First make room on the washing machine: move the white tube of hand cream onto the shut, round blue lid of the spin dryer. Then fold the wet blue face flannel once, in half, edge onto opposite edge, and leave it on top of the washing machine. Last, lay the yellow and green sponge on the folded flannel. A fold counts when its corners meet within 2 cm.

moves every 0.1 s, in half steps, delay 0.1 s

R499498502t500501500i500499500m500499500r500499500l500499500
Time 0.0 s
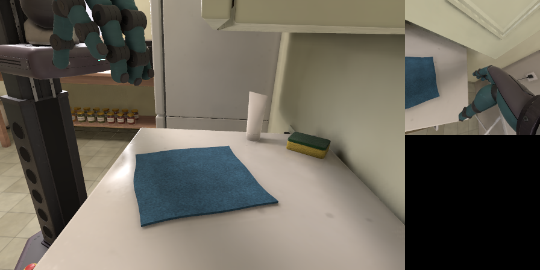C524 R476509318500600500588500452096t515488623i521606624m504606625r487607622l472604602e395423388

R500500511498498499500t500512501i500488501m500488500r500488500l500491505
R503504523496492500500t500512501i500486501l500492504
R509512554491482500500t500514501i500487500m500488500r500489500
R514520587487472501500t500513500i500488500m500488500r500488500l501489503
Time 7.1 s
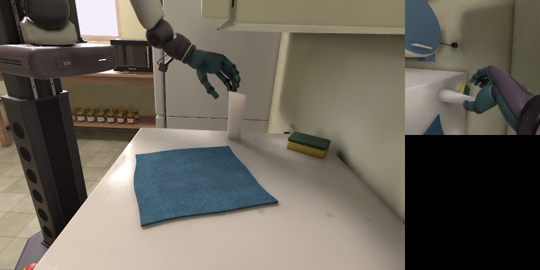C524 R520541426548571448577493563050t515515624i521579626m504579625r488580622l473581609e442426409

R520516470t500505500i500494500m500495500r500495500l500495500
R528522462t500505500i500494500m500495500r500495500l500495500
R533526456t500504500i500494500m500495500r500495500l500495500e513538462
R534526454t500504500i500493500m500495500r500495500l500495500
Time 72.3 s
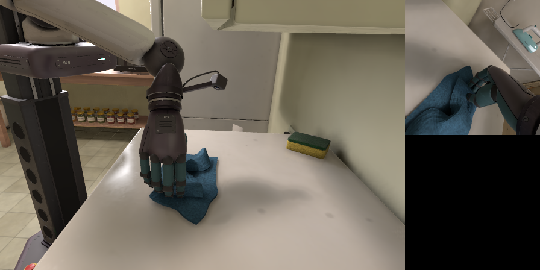C524 R492567348501600508508508401008t514536624i521562626m504556626r488552622l473553610e408475361

Ri500489497
R498500504i500496499m500497499
hold
hold
hold
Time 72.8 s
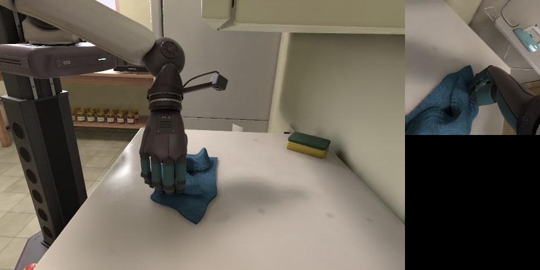C524 R492567348501600508508508401000t516546621i521556624m504552624r488551622l473553610e408475361

Rr500499500l500499500
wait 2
R499492502504500500500
R498484499508500497500i500496499
R501476487514500498500
R502472477517500497500e477504496
R502476470517500497500
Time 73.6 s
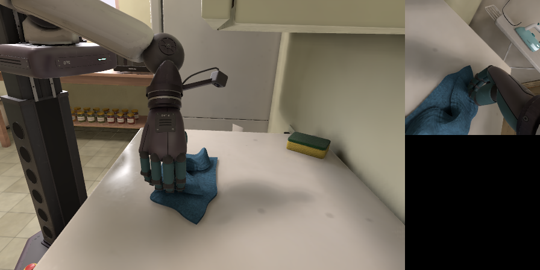C524 R492565348502599513508513401000t516546621i521556624m504551624r488551622l473553610e405474361

R501482474515500496500
R501490483t499495504i500498501m500498502r500496500l500496500
R501494494
Rt499498503i500496501m500496501
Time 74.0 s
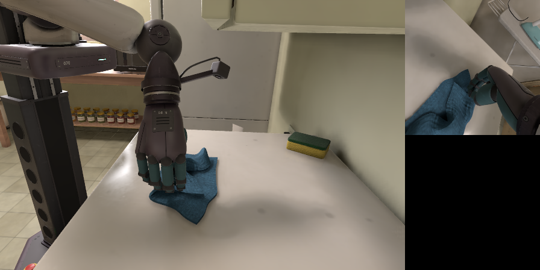C524 R493563344504598521509520403000t515543623i521555626m504550625r487549622l472551610e403475361

Rt500504500i500494499
R500498500502500501500t500496500i500504499m500510500r500511500l499509500
R500496496506500501500t501485499i501517499m500523499r499525500l499523500
R498496490513502501500i500517500r499525501
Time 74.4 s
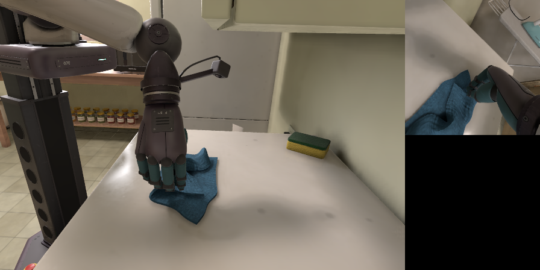C524 R493562344504598522509521403000t515540625i521555625m504554626r487553622l472554610e403475361

R494494484520504505500t500484500i499513500r500513500l500511500
R490492478526504505500t499491500r501504499l501507499
R486492476530504507500
R484494477531504505500i500501500
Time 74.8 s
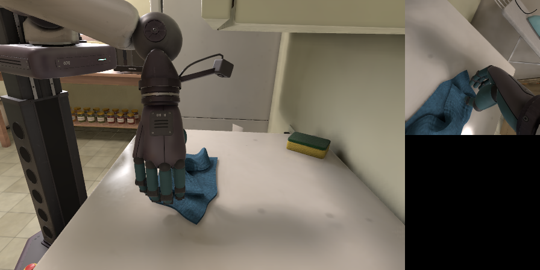C524 R492562341502595532507532405033t515523624i521571625m504571625r487572622l472572609e402478360

R486496483526504505500
R487498490518504504500
hold
hold
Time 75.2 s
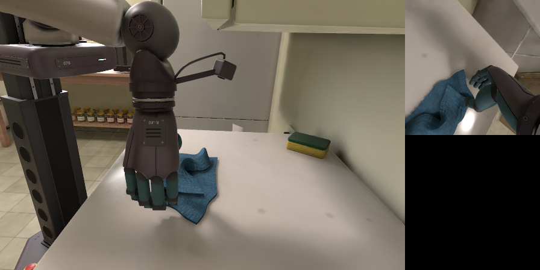C524 R490561339500589545503545411035t515522624i521572625m504571625r488572621l472575609e402480360

hold
hold
R499496506498496499500
R501492512497488497500
R503484523494476495500
